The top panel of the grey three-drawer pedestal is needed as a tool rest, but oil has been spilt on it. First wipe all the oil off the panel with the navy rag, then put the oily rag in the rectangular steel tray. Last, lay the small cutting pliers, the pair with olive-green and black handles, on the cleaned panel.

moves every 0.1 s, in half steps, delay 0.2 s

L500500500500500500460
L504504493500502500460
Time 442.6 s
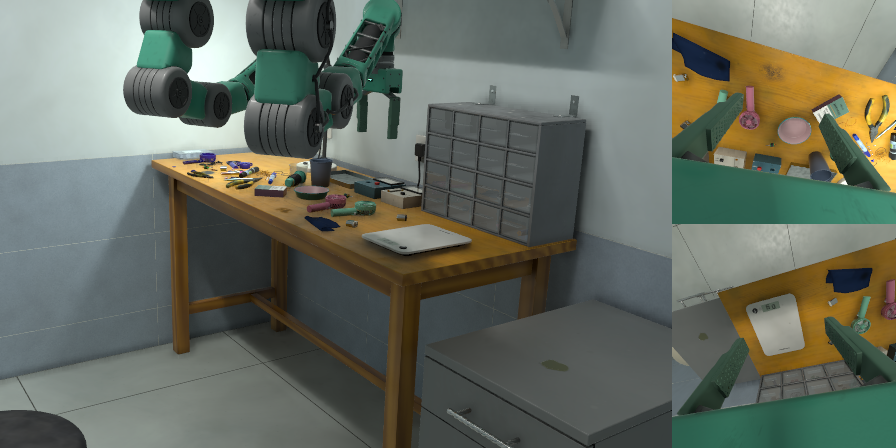C515 R524565682500600500444500583104e494538600 L466587766500600500444500583104e426551685

L513510485500504500460
L526524465500508500500
L542538444500512500500
L554550425500514500460
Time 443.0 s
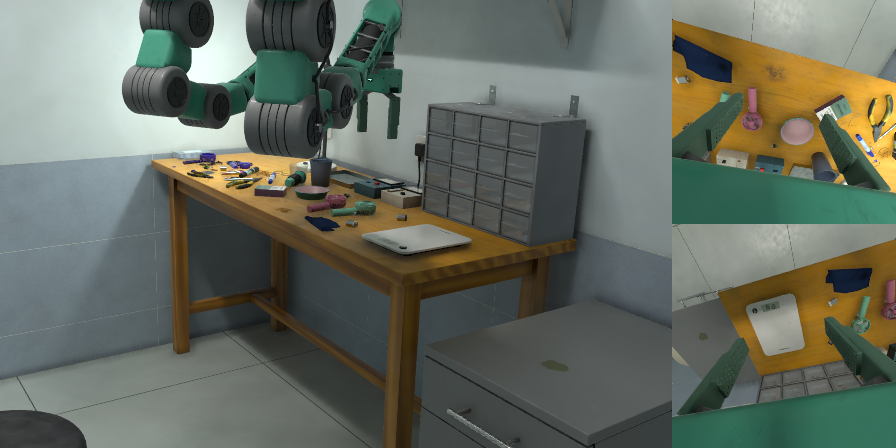C515 R524565682500600500444500583104e494538600 L467589764500600500446500584104e426552684

L559556415500516500461
L563558412500516500500
L565560412498516500500
L565558414498516499500
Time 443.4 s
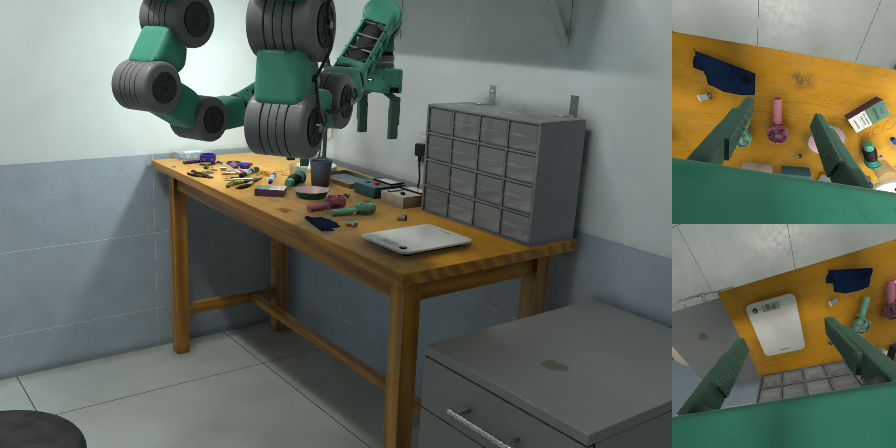C515 R524565682500600500444500583104e494538600 L476597752500600501453499588076e424558676

L565560414500518498500
L554564425500514498500
L541574440500512500500
L524570465
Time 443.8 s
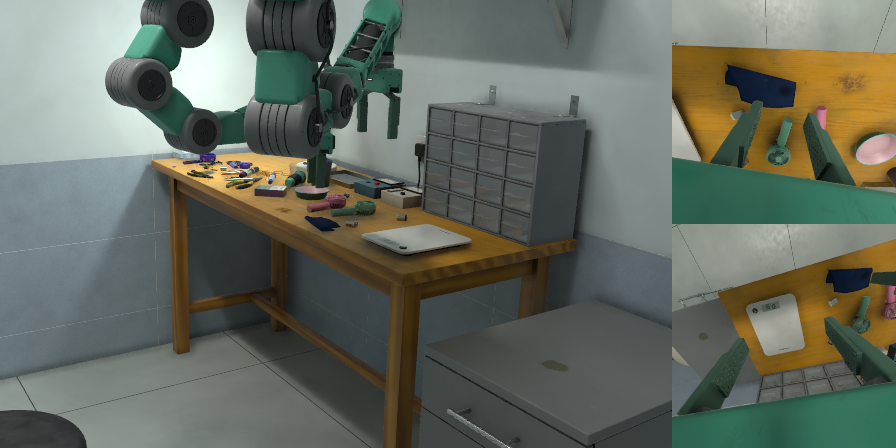C515 R524565682500600500444500583104e494538600 L489609734500600500464500593054e422564670

L511552485
L503530497
L500512502
hold
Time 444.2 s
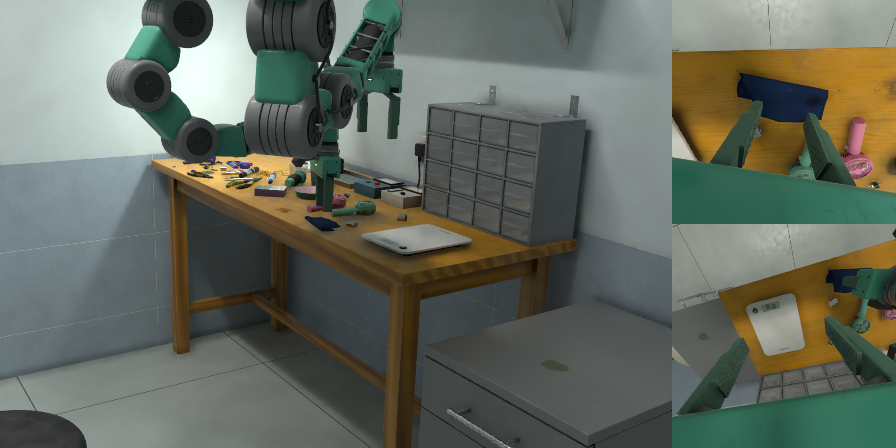C515 R524565682500600500444500583104e494538600 L495623725499600500469499595054e420568668

hold
L498502500
L497510503500502500500
L494522508
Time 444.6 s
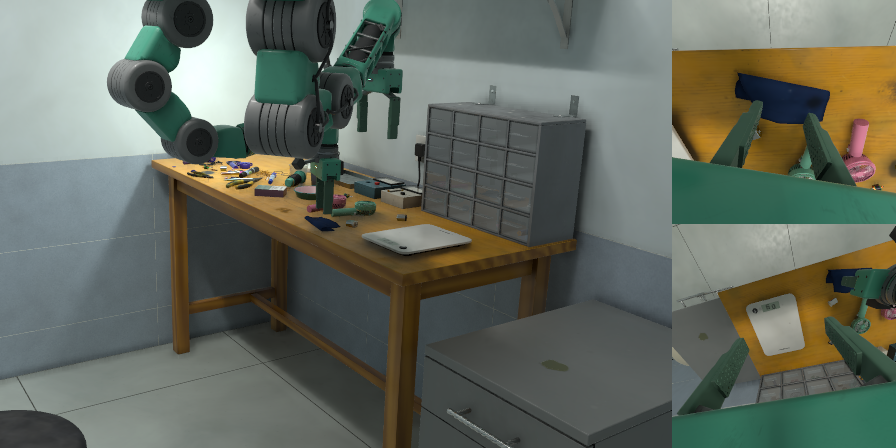C515 R524565682500600500444500583104e494538600 L495624725500600500469500595054e420569668

L492532510
L494536508
L497534505500502498500
L498528500500502500486
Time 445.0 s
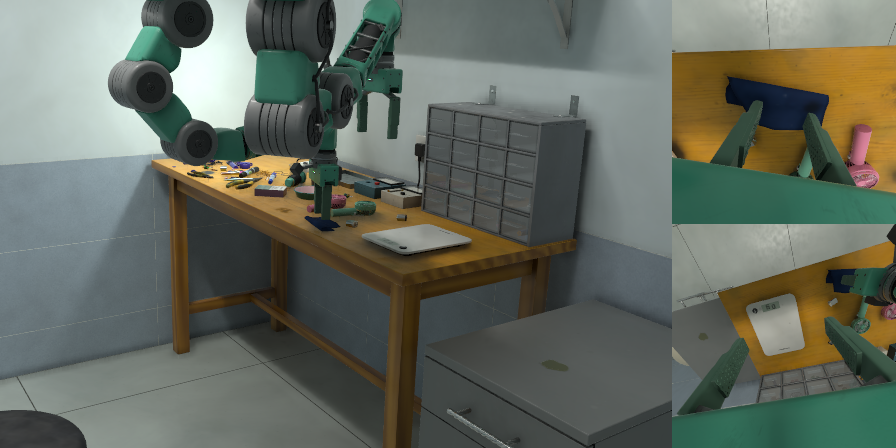C515 R524565682500600500444500583104e494538600 L494629727500600500470500595054e420570668

L498520500
L498514499500500500490
L498516499500500500490
L497518497500500500490
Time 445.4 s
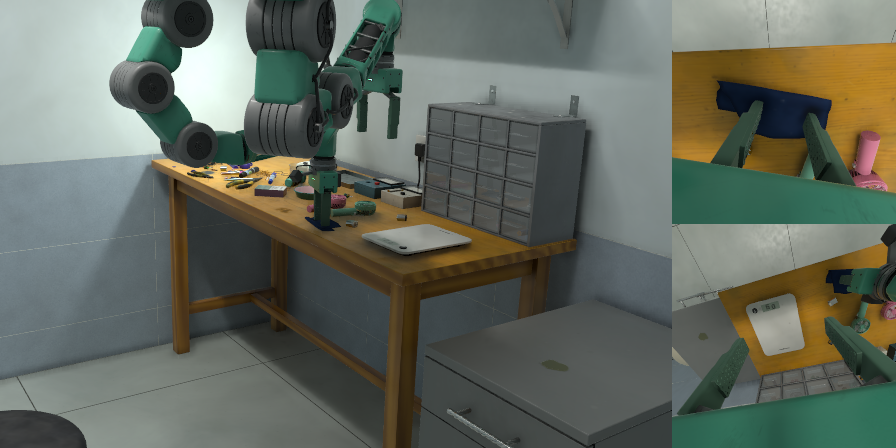C515 R524565682500600500444500583104e494538600 L494632727500600500471500596052e420571668

L497518497500500500490
L495520495500500502490
L495520495499500502490
L495520495499500502490
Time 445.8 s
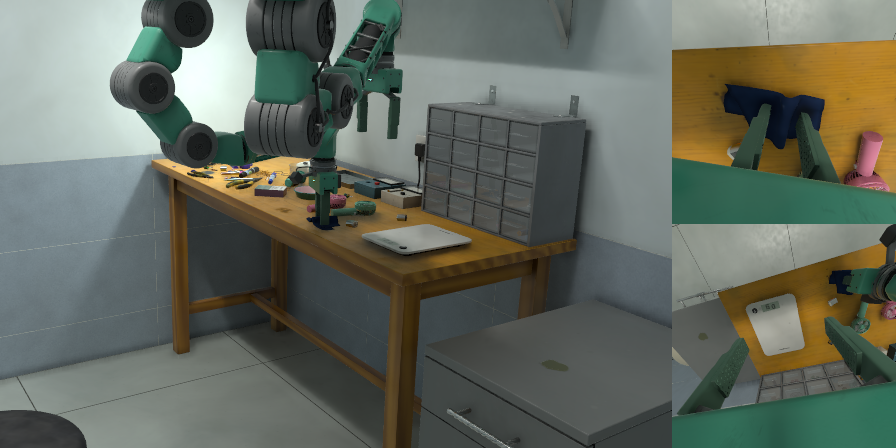C515 R524565682500600500444500583104e494538600 L494633727501600500471500596030e420571668

L493518498500500500490
L495516495500500500491
L494516493499500502493
L495514495499500502500
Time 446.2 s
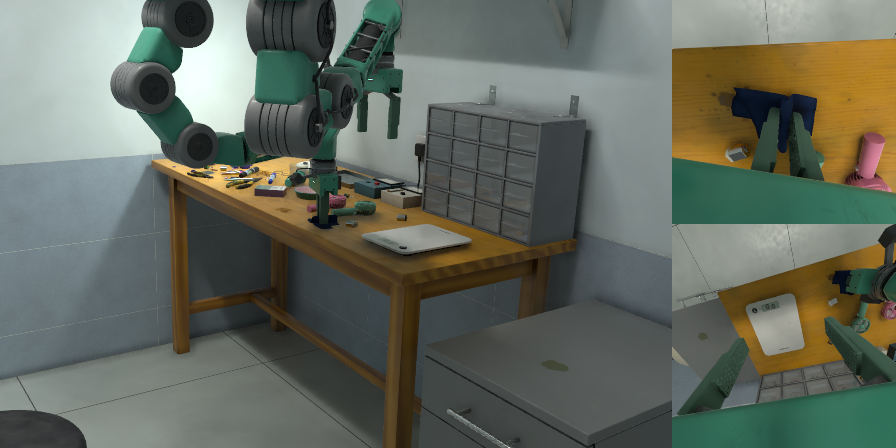C515 R525565682500600500444500583104e494538600 L494634728501600500471500596012e420571668

hold
L495512495
hold
L495510495
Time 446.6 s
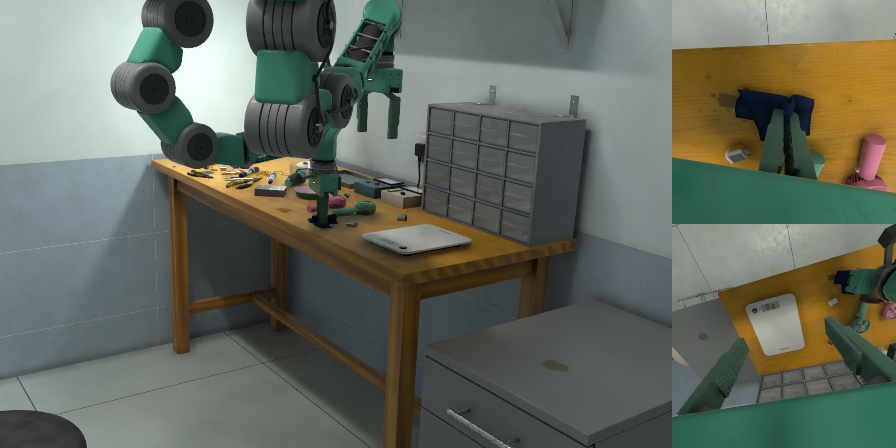C515 R525565682500600500444500583104e494538600 L494635728500600500471500596005e420571668

L495508495
L495500495
L495488495
L497462497
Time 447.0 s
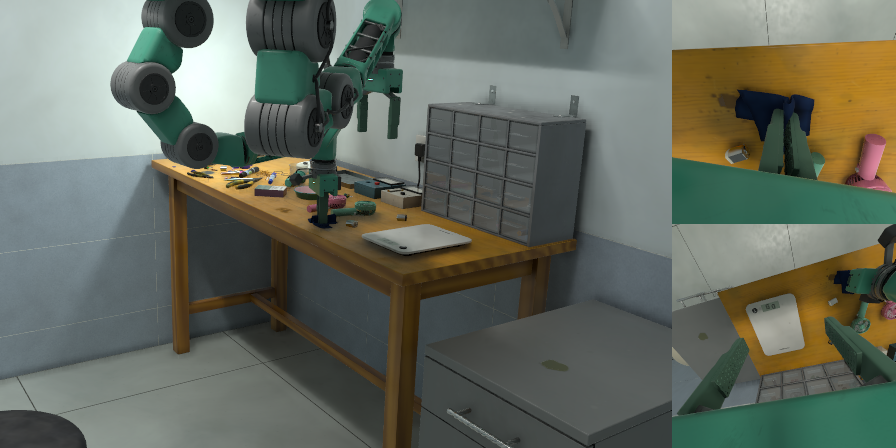C515 R525565682500600500444500583104e494538600 L494635727500600500471500596005e420571668

L502428500500500500495
L507408496
L511406487
L516422480
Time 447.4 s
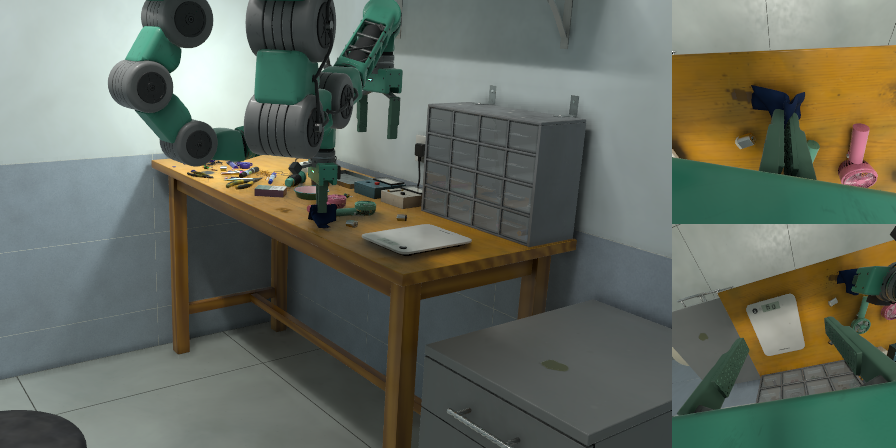C515 R524565682500600500444500583104e494538600 L494625727500600500471500596004e420570668

L518450479500502500500
L515476484
hold
hold
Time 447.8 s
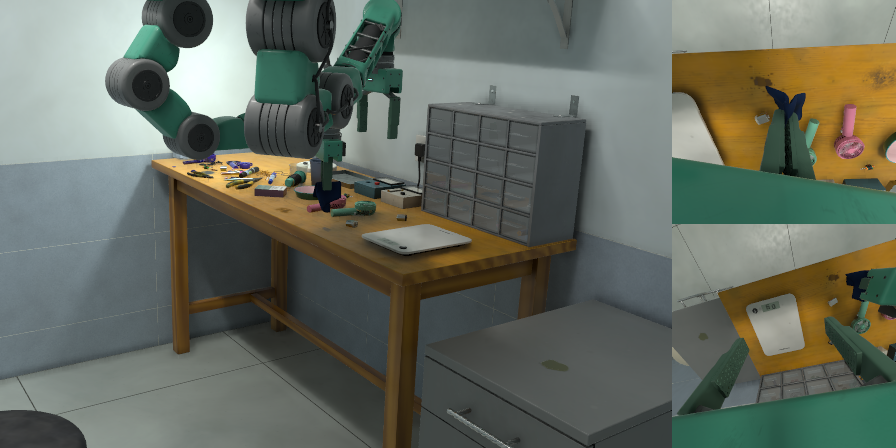C515 R524565682500600500444500583104e494538600 L497611723500600500471500596003e421566668

hold
hold
hold
hold
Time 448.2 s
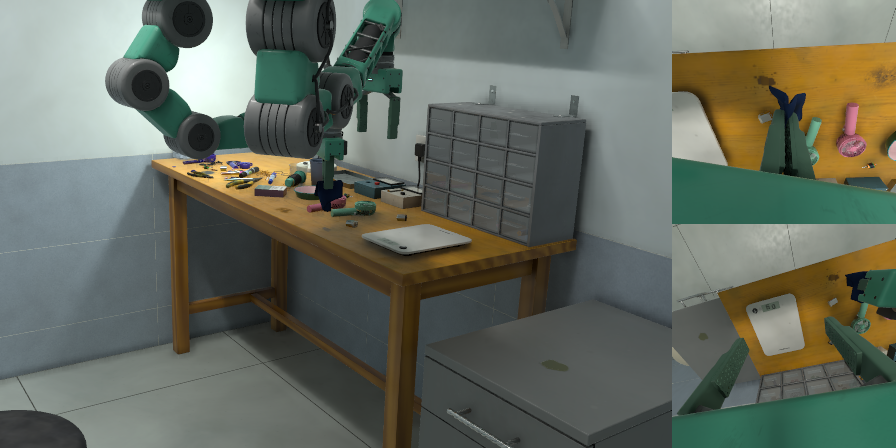C515 R524565682500600500444500583104e494538600 L497611723500600500471500596003e421566669

hold
B500498496
B499491484
B497481467
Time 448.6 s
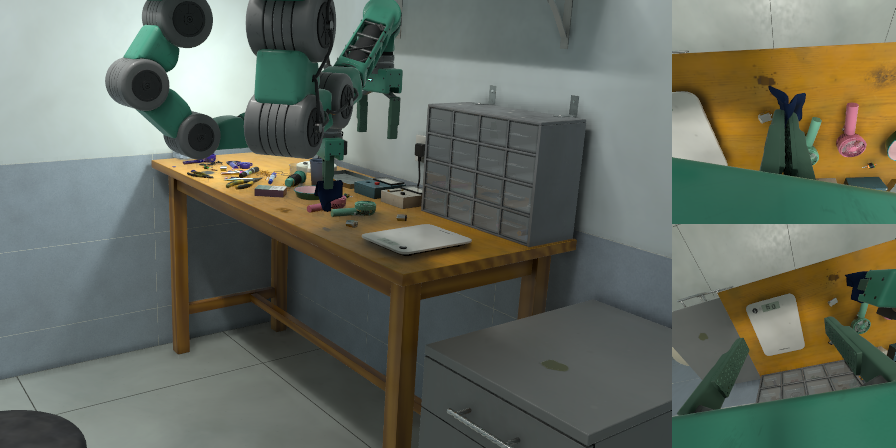C515 R524565682500600500444500583104e494538600 L497611723500600500471500596003e421566669

B495471450
B494465439
B494464435
B494466439
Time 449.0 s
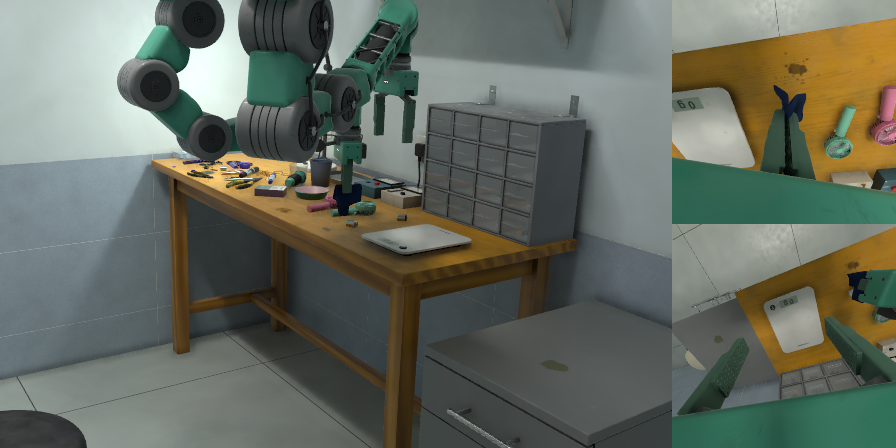C515 R535565665500600500454500589104e495538590 L512611709500600500482500598003e429566664

B495472450
B497481466
B498491483
B500494488
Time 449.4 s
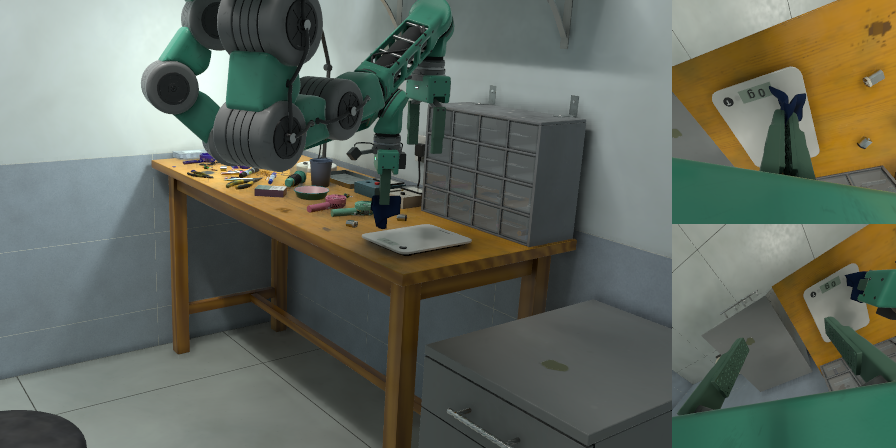C515 R547565639500600500468500595104e496538568 L531611686500600500497500600003e444566654

L498498507 B502487477
B504476459
B505468444
B505463436
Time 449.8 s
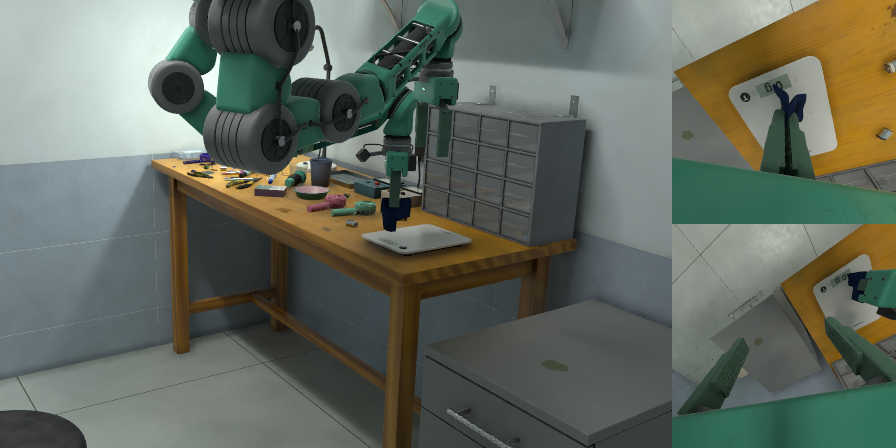C515 R550565629500600500475499597104e495538562 L538611676500600500505500600003e448566650

B504463436
B504468444
B503475456
B502486474
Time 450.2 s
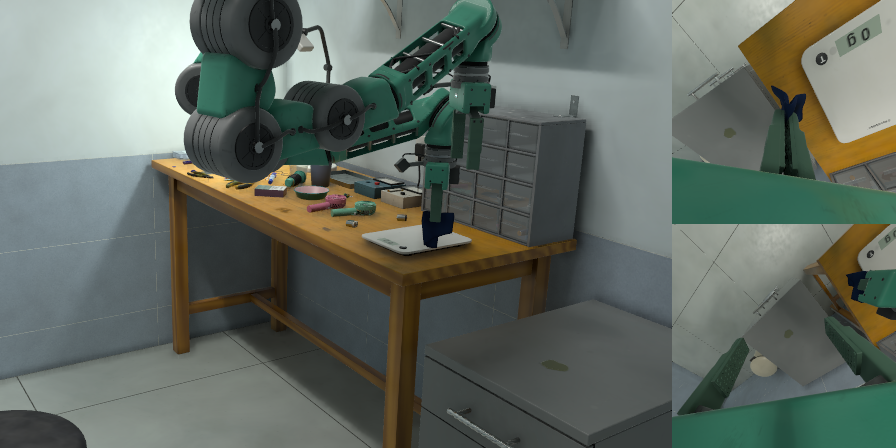C515 R562565596500600500493500600104e495538542 L558611645500600500522500597003e464566637

B501493488
B504492485
B508483469
B512473450
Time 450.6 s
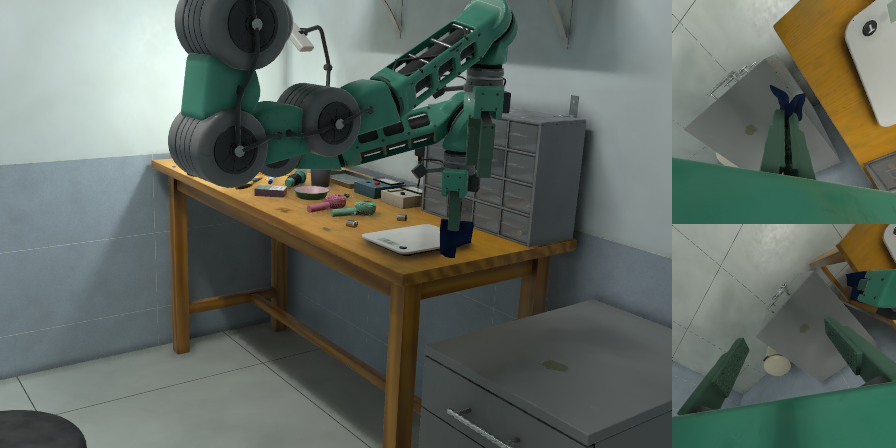C515 R564565583500600500500500600104e493538532 L564611632500600500530500596003e471566629

B515466439
B516464435
B515466439
B512472449
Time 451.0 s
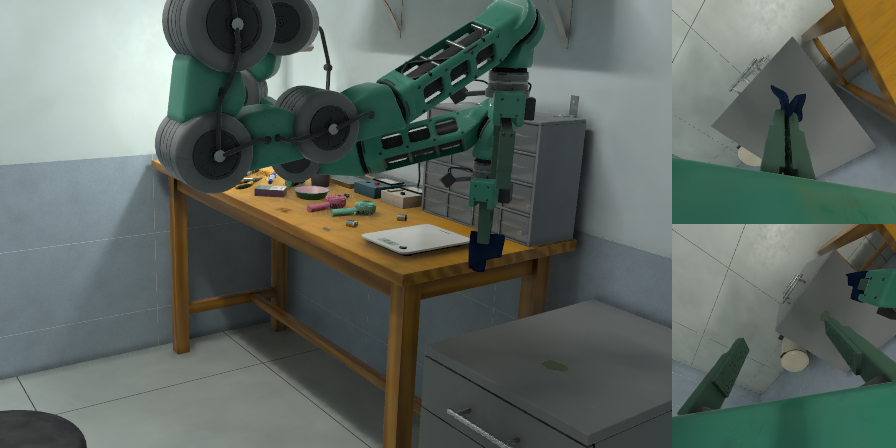C515 R570565556500600500515500599104e492538519 L577611605500600500543500590003e483566618

B508481464
B504491482
hold
hold
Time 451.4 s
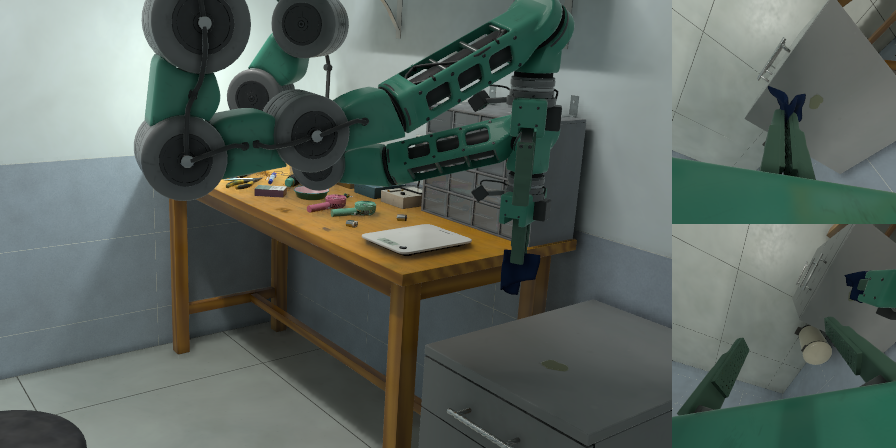C515 R572565530500600500528500596104e489538503 L585611577500600500555500583003e495566602

hold
hold
hold
hold
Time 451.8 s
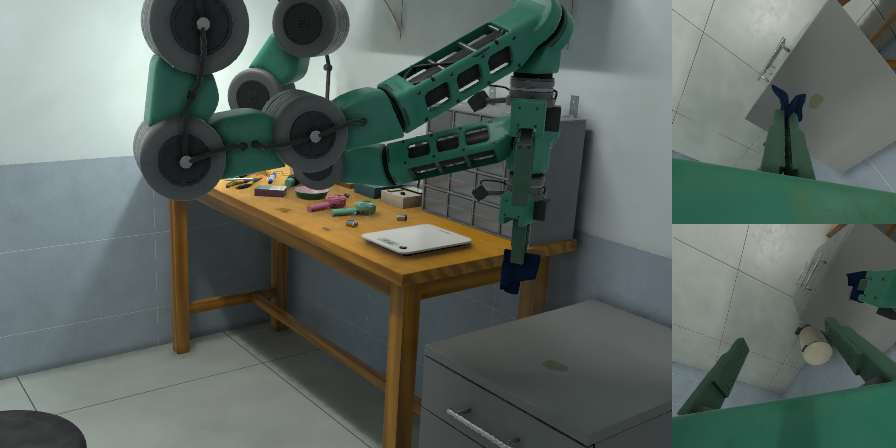C515 R571565532500600500528500596104e489538502 L585611579500600500555500583003e495566602

hold
hold
L505512503500498500500
L513526509500496500500
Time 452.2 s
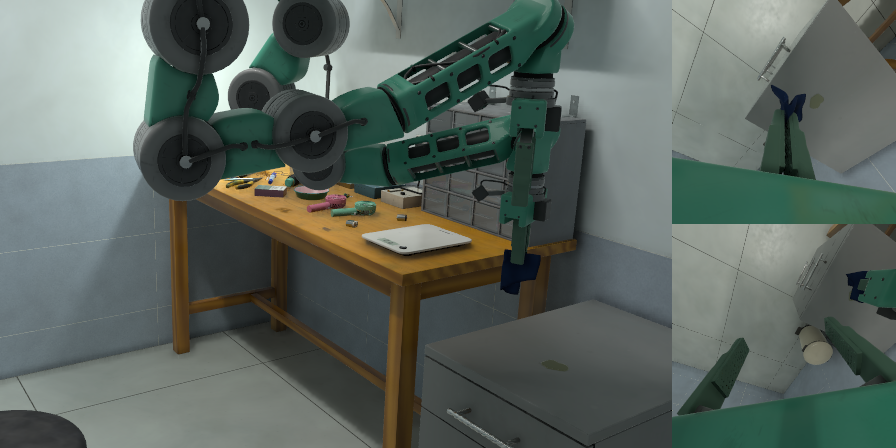C515 R572565531500600500528500596104e489538502 L585611578500600500555500583003e495566602

L523550519500490500500
L535570526500484500500
L543590533500482500500
L548596536500482498500
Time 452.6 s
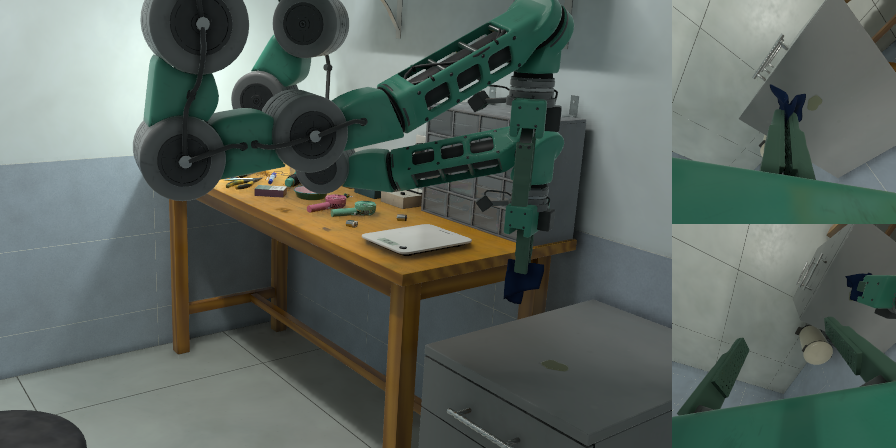C515 R572565531500600500528500596104e489538502 L588616580500600500552500585003e497568602

L548600537500482498500
L548600537500482498500
L548600537500480498500
L548600537501480498500
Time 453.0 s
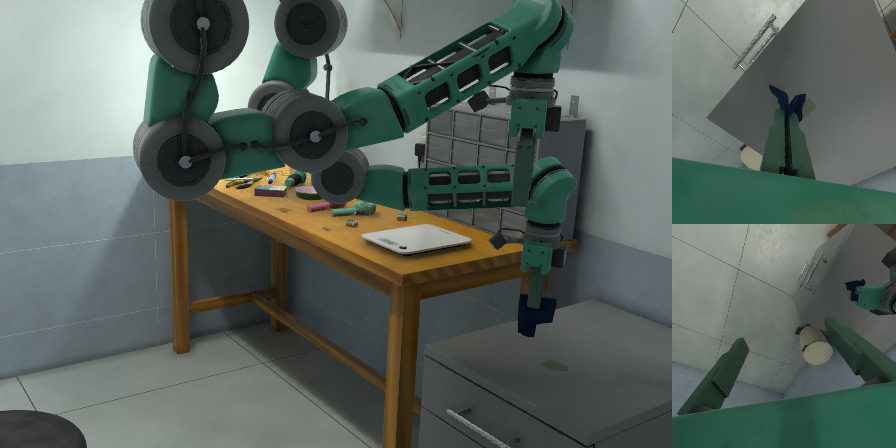C515 R571565531500600500528500596104e489538502 L598637588499600500540500592003e504572601

L548594536501486498500
L547584534500492498500
L544574528500496498500
L539562523
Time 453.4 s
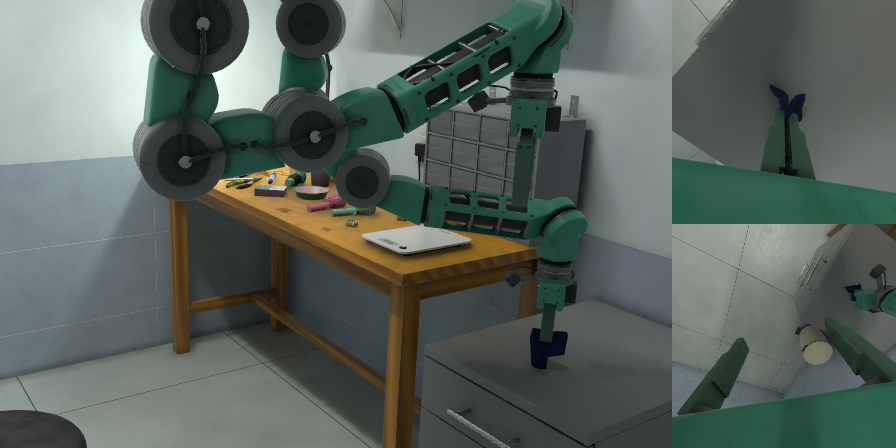C515 R572565531500600500528500596104e489538502 L606655594499600500530500596003e514574601

L533548519
L526536514
L497518513
L467508510
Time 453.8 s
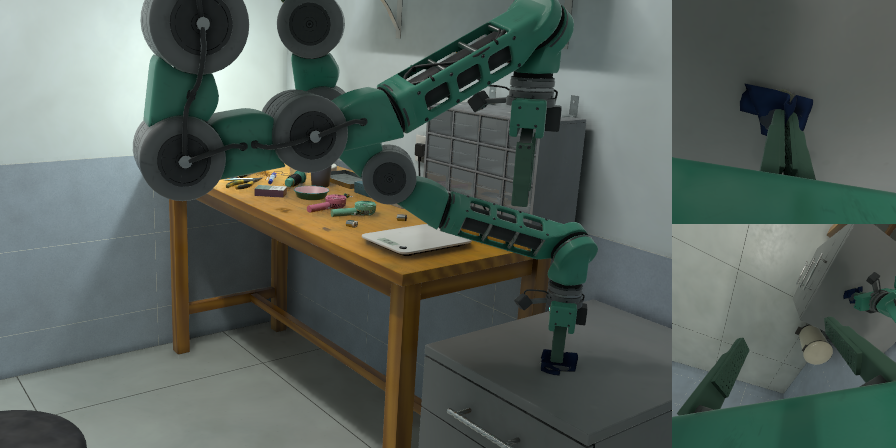C515 R572565531500600500528500596104e489538502 L614668599499600500528500596003e526572602

L464508486
L489508464
L524506471
L539506499
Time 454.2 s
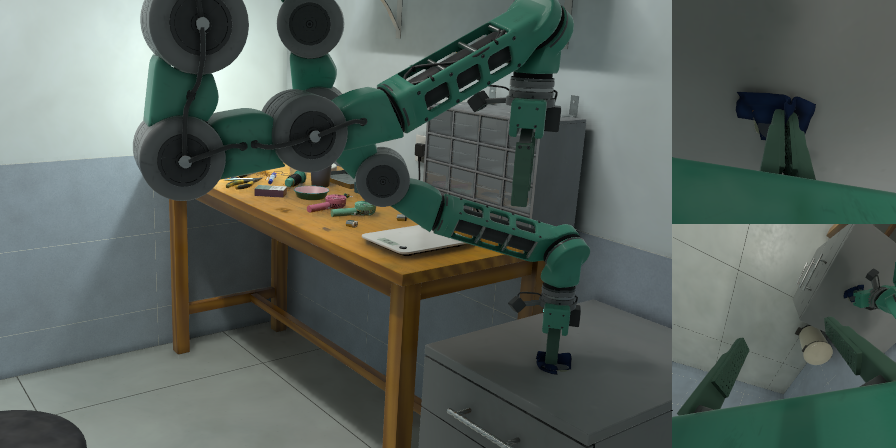C515 R571565532500600500528500596104e489538502 L612670599500600500528500596003e523573603

L520506532
L489506546
L455506528
L443506495
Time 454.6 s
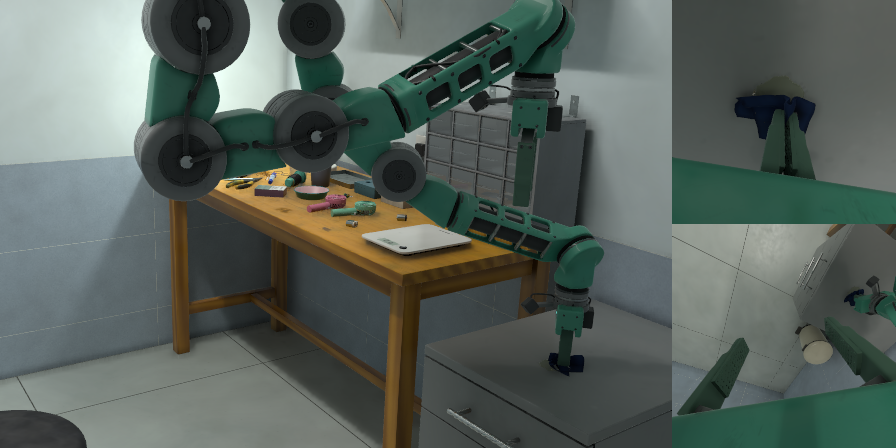C515 R572565531500600500528500596104e489538502 L618670599500600500528500596003e530570602

L460506463
L491506447
L526506456
L547506480
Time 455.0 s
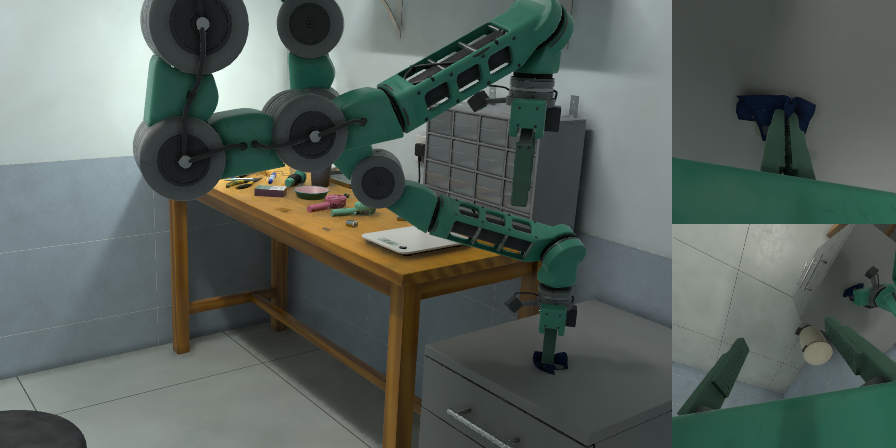C515 R571565531500600500528500596104e489538502 L610670599501600500528499596003e521574603

L545506516
L529506544
L495506555e498498517
L463506548
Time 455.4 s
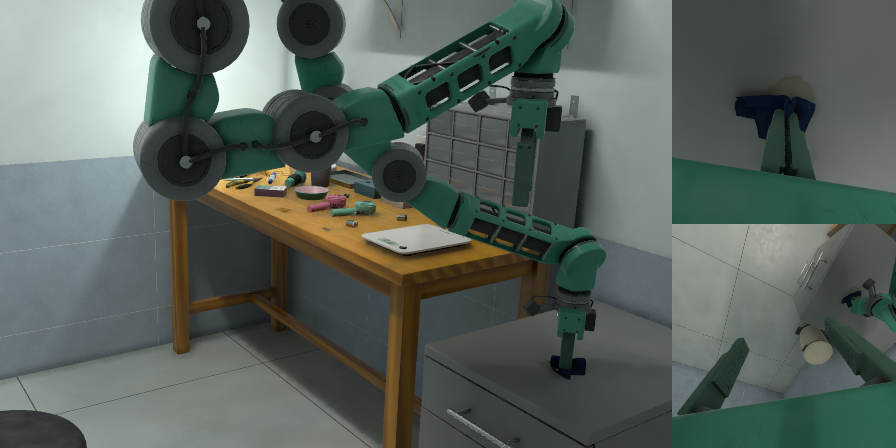C515 R572565531500600500528500596104e489538502 L619670597500600500528500596003e531570601

L441506519
L437506489
L455506458
L479506441
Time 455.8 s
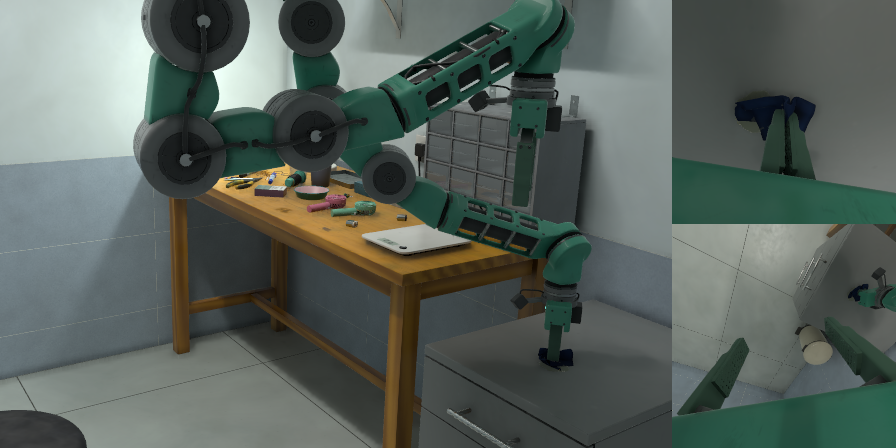C515 R572565531500600500528500596104e489538502 L613670604501600500528500596003e526572604

L513506443
L539506457
L552506487
L553506516
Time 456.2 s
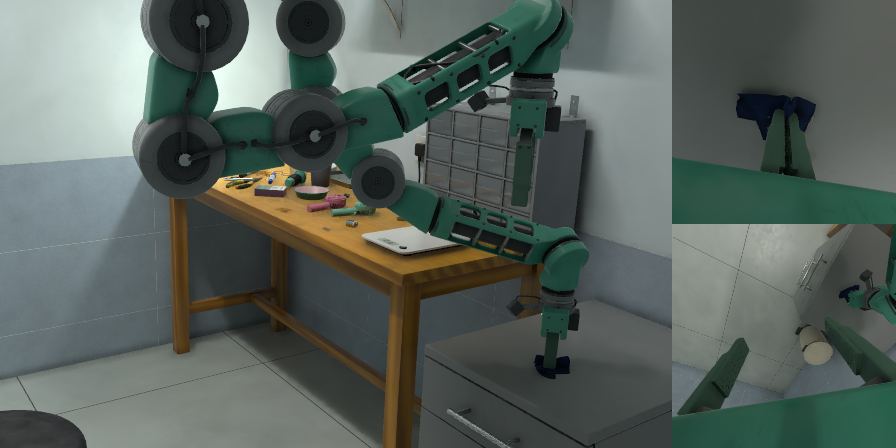C515 R571565531500600500528500596104e489538502 L611670595500600501528499596003e522574601

L532506546
L507506560
L473506556
L448506540
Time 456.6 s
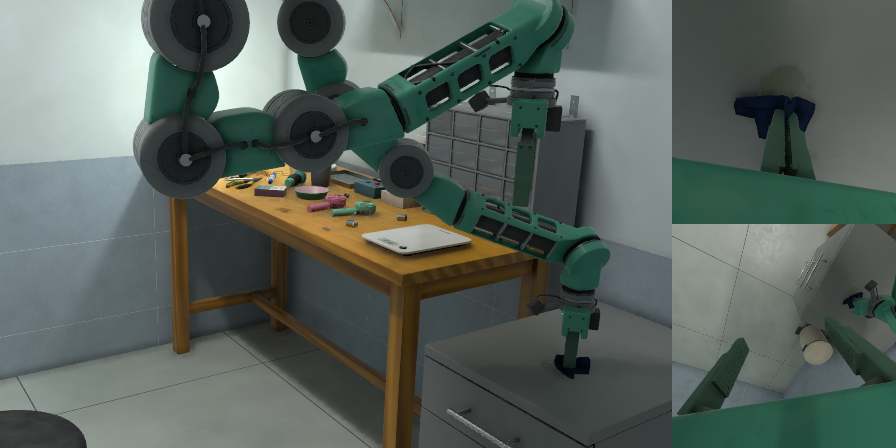C515 R572565531500600500528500596104e489538502 L621670599500600500528500596003e534568601

L434506510
L436506481
L455506453
L479506439
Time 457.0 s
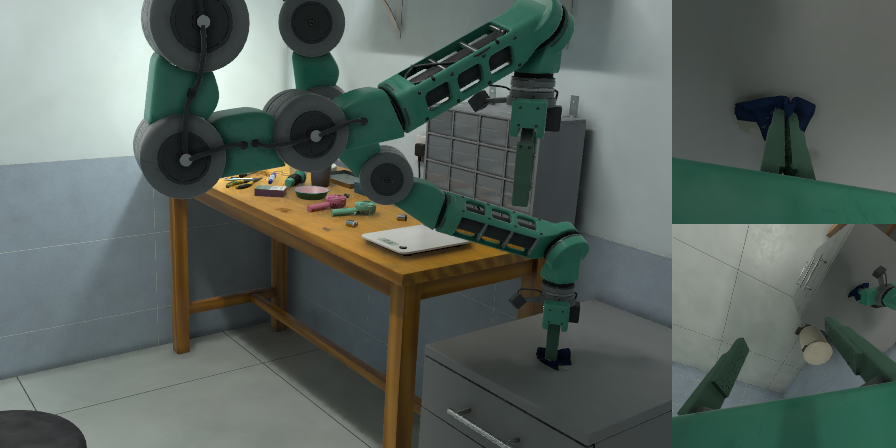C515 R572565531500600500528500596104e489538502 L614670605501600500528500596003e525573604

L512506439
L536506452
L554506476
L556506503
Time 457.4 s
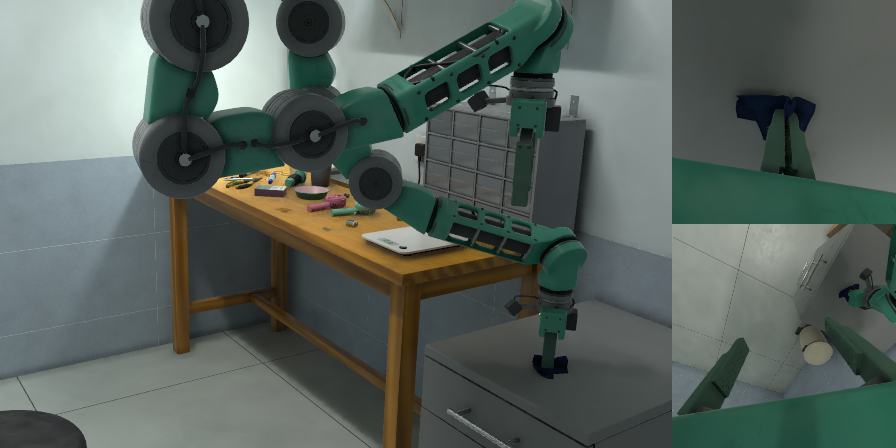C515 R571565531500600500528500596104e489538502 L609670596500600501528499596003e520574601

L545506522
L525506527
L509506518
hold
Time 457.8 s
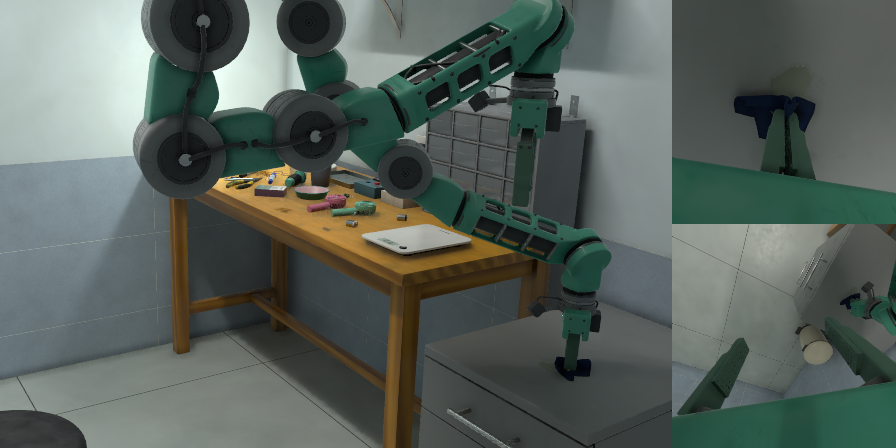C515 R572565531500600500528500596104e489538502 L621670595500600500528500596003e533569601

hold
hold
L493506514
L489506530
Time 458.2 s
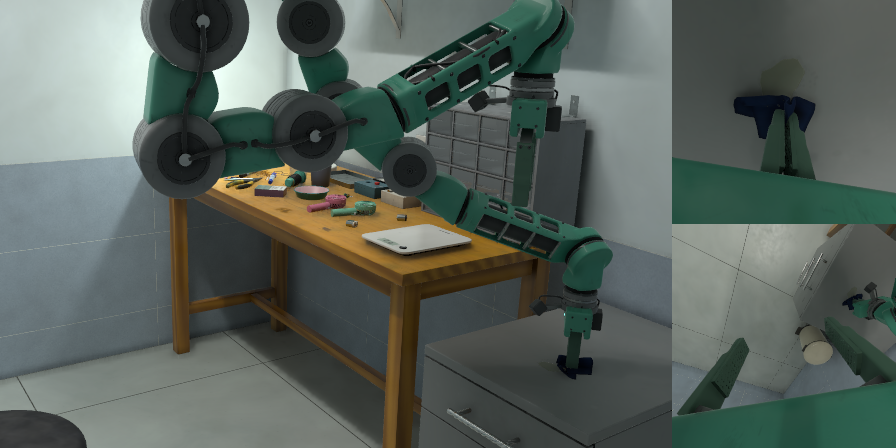C515 R572565531500600500528500596104e489538502 L622670597500600500528500596003e535568601

L476506545
L460506547
L444506530
L433506504
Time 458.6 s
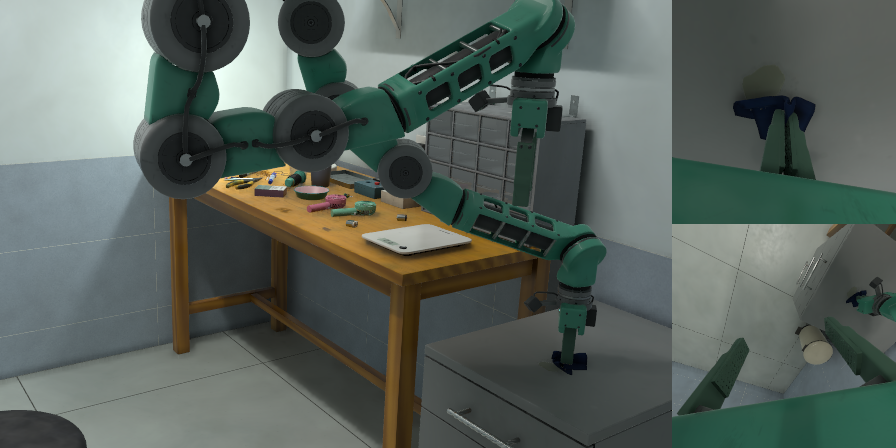C515 R572565531500600500528500596104e489538502 L620670603500600500528500596003e533569603

L438506474
L453506452
L483506438
L509506436
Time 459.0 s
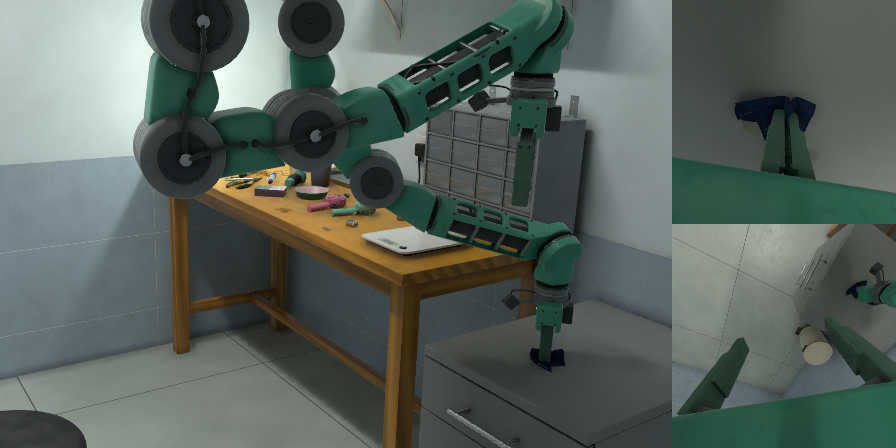C515 R572565531500600500528500596104e489538502 L609670603501600500528500596003e520574604

L535506450
L552506471e567468490
L558506500
L552506526
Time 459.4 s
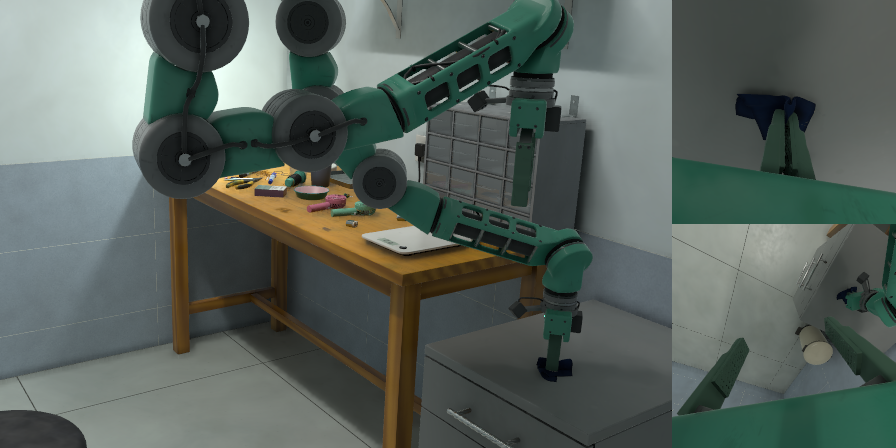C515 R571565531500600500528500596104e489538502 L612670593500600500528500596003e522574601

L531506550
L505506563
L474506560
L449506545
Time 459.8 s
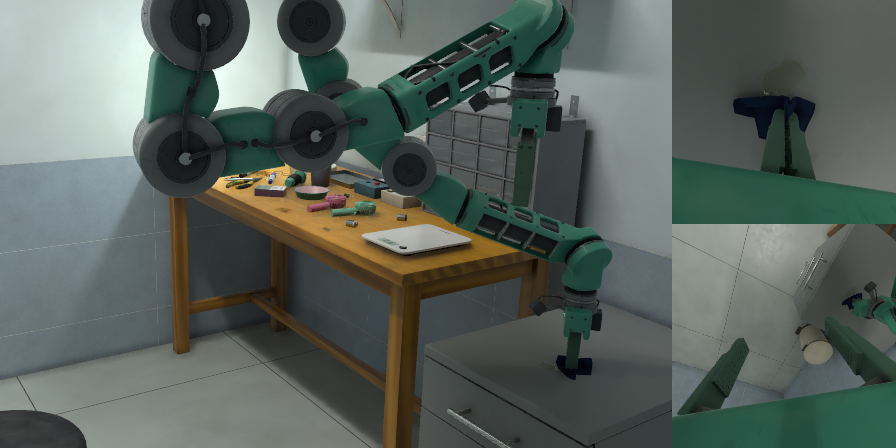C515 R572565531500600500528500596104e489538502 L621670596500600500528500596003e535567601

L434506518
L434506490
L445506462
L468506444
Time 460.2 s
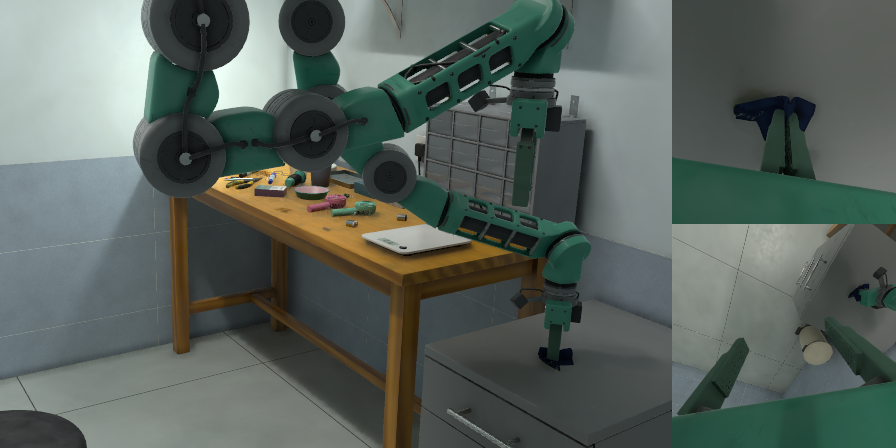C515 R572565531500600500528500596104e489538502 L613670605501600500528500596003e526572604

L497506437
L523506443
L547506464
L557506490
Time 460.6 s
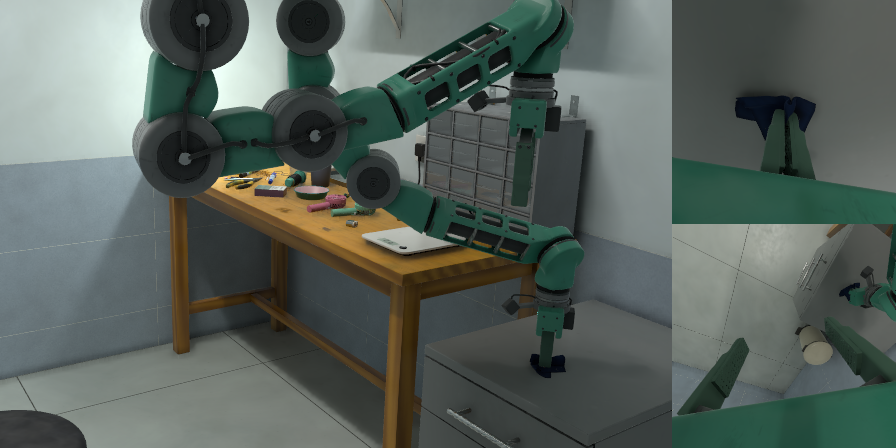C515 R571565531500600500528500596104e489538502 L609670596500600501528499596003e519574602

L551506522
L532506548
L500506560
L471506557
